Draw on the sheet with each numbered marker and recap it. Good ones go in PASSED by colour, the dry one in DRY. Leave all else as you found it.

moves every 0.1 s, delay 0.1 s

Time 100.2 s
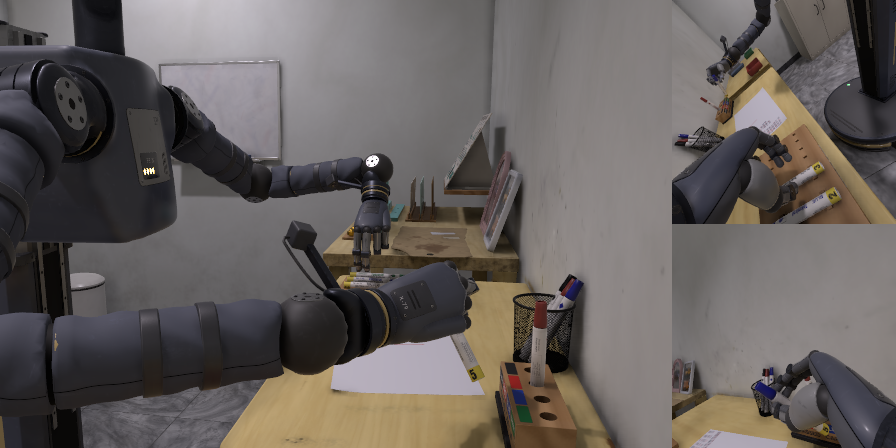C509 R533549415535536586587454484011t515531625i524557626m506557626r490543556l478542551e420543352 L516570547500600500518500598028t515474624i524431625m506431625r490460566l478461560e451532597

R511496489514512502500
R511496489514513502500
R512496490514513501500
R512497491514513501500
R512499491513513502500
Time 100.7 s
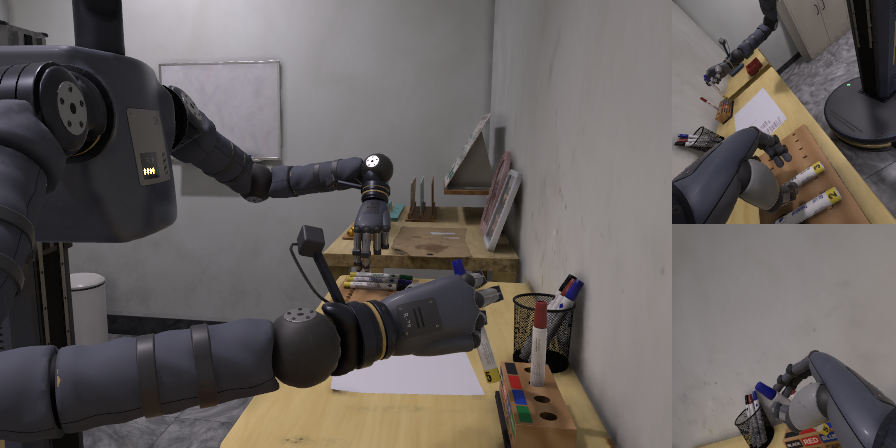C509 R539546408554516583581464454011t515531625i524557626m506557626r490543556l478542551e418553360 L516570547500600500518500598028t515474624i524431625m506431625r490460566l478461560e451532597

R512500492513513502500t500515495
R513501493512513501500
R514503494512514501500
R515503495512514501500
R514503495512514501500e510516527
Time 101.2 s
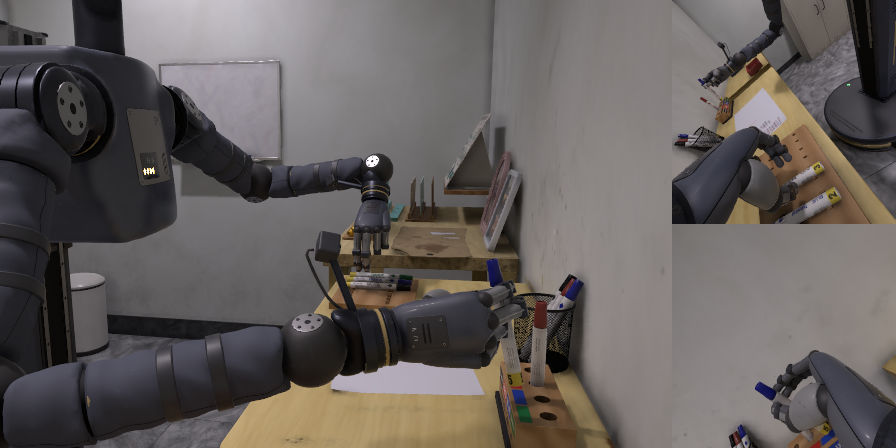C509 R547546404572500569568480429011t515531624i524557626m506557626r490543556l478542551e419563372 L516570547500600500518500598028t515474624i524431625m506431625r490460566l478461560e451532597

R512502495511513501500e510513525
R509502497508510501500e508510521
R507501498505506501500e506506516
R504500499503503501500
R501500499
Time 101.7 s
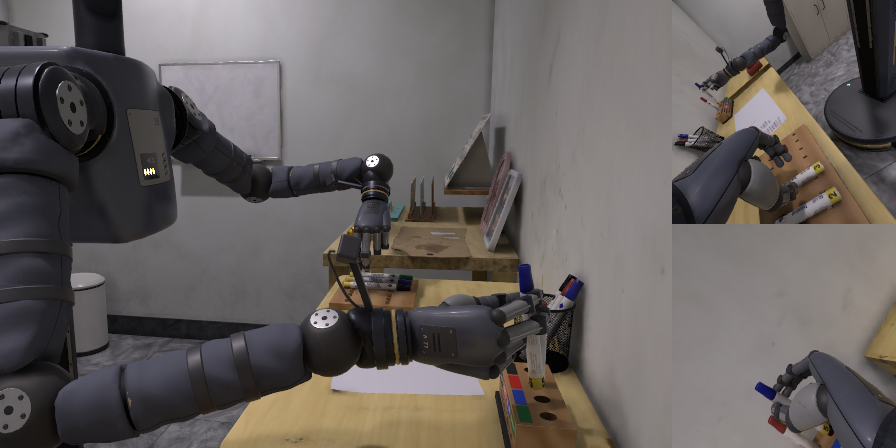C509 R553547401584491553553495415011t515531624i524557626m506557626r490543556l478542551e424569384 L516570547500600500518500598028t515474624i524431625m506431625r490460566l478461560e451532597

hold
hold
R500501501499500500500
R501502501
R502504500499501500500
R503505500498501500500t500514496i498493497
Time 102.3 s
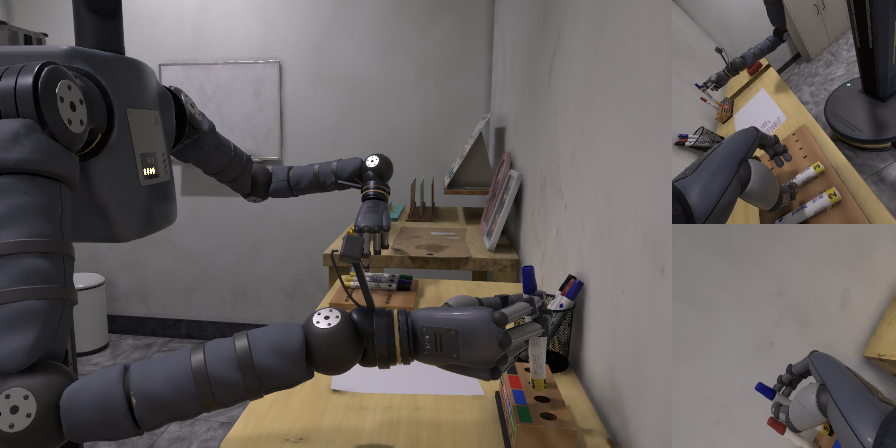C509 R554547401585491552552496415011t515531624i524557626m506557626r490543556l478542551e424569385 L516570547500600500518500598028t515474624i524431625m506431625r490460566l478461560e451532597

R503505501
R502503500
hold
R500500500
hold
hold
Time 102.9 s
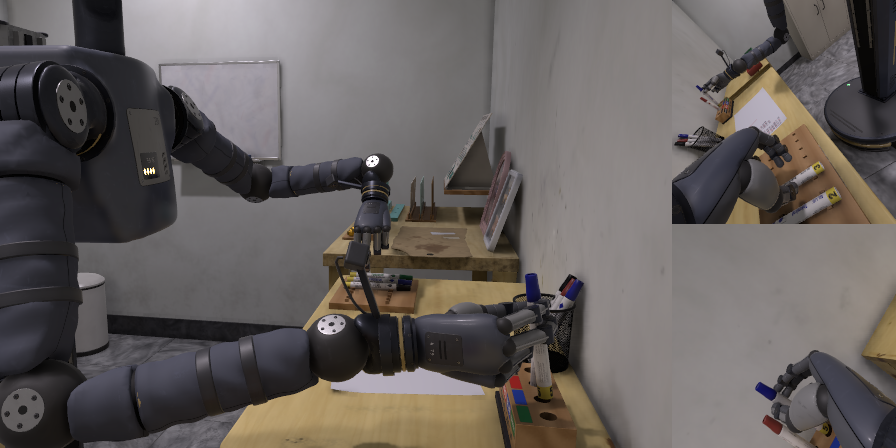C509 R555549401585492552551494414011t514531625i524556625m506557626r490543556l478542551e425570387 L516570547500600500518500598028t515474624i524431625m506431625r490460566l478461560e451532597

R499501500499500500500
hold
R499501500
R499501500
hold
R499501500
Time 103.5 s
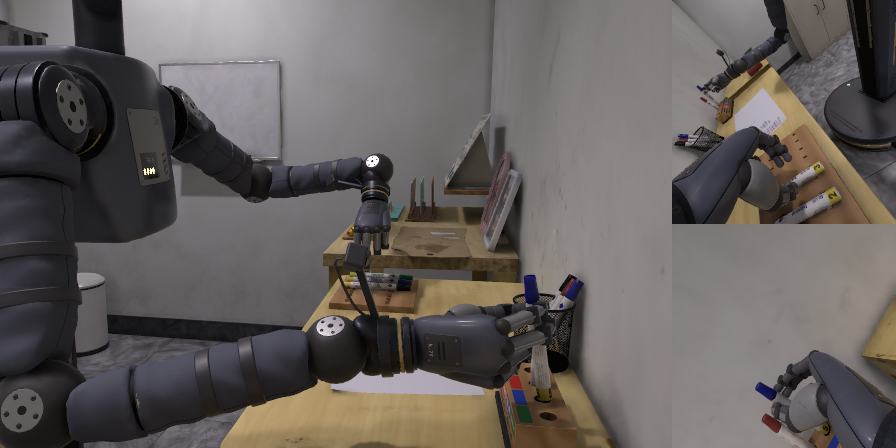C509 R555550401585492552551493414011t514531625i524556625m506557626r490543556l478542551e424570388 L516570547500600500518500598028t515474624i524431625m506431625r490460566l478461560e451532597

R500501500500500501500
R501502500500500502500
R503502499500500503500
R504502499500500504500
R504504499501500504500
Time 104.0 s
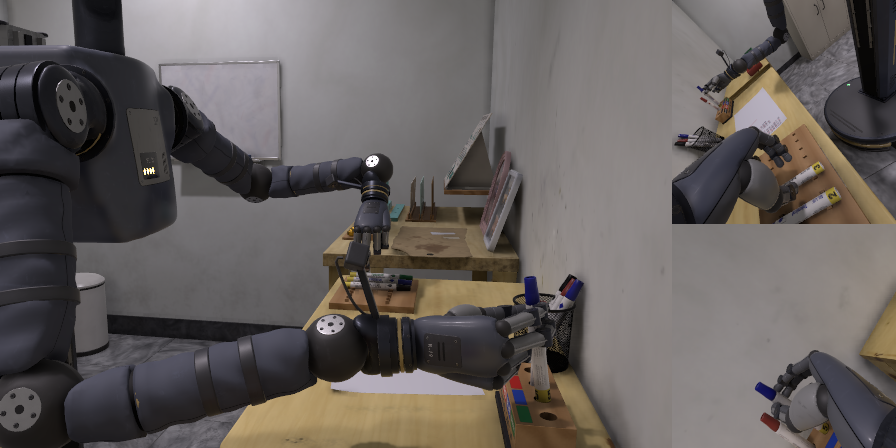C509 R555550401585494552551494414011t515531625i524556625m506557626r490543556l478542551e425569385 L516570547500600500518500598028t515474624i524431625m506431625r490460566l478461560e451532597

R504505499501500504500
hold
Rt498514496i499494498m500492496
hold
hold
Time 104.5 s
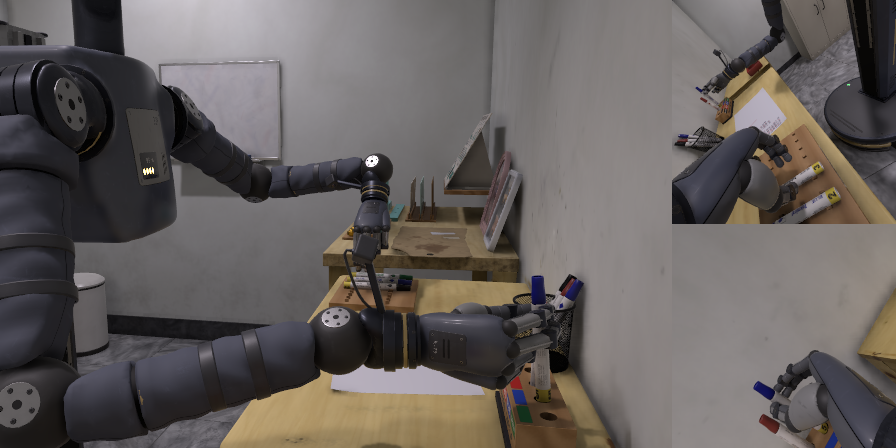C509 R556551401586497552552497414011t516530625i524556625m506557626r490543556l478542551e426567381 L515570547500600500518500598028t515474624i524431625m506431625r490460566l478461560e451532597

R497502500499500497500
R494501501499500493500
R493501501499500492500
R493502501499500494500
R495502501
